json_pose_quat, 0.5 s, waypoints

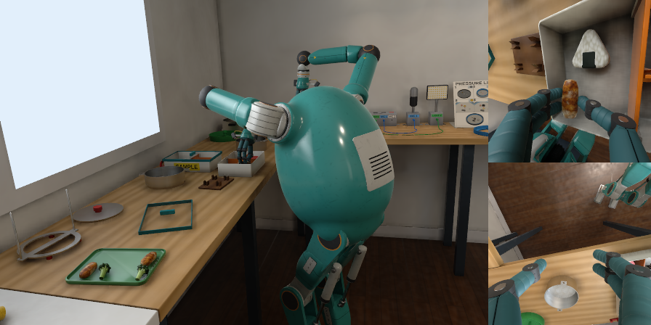R 398 -388 244, 8 3 -100, -34 94 0, 70, tips 0 -44 146, 12 43 147, -12 43 147. L 399 21 60, -17 44 -88, 31 -82 -48, 20, tips 0 19 145, 12 -17 147, -12 -17 146. Base. Camera -839 1177 507, 71 -66 -26, -69 -72 -7
{"right": {"position": [0.398, -0.388, 0.244], "rotation": [0.042, -0.173, 0.984, 0.006], "gripper": 0.070, "thumb": [0.000, -0.044, 0.146], "index": [0.012, 0.043, 0.147], "middle": [-0.012, 0.043, 0.147]}, "left": {"position": [0.399, 0.021, 0.060], "rotation": [0.241, -0.954, -0.173, 0.045], "gripper": 0.020, "thumb": [0.000, 0.019, 0.145], "index": [0.012, -0.017, 0.147], "middle": [-0.012, -0.017, 0.146]}, "base": [0.000, 0.000, 0.000]}

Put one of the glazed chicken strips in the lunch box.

{"left": {"position": [0.399, 0.021, 0.039], "rotation": [0.240, -0.954, -0.173, 0.045], "gripper": 0.018}}
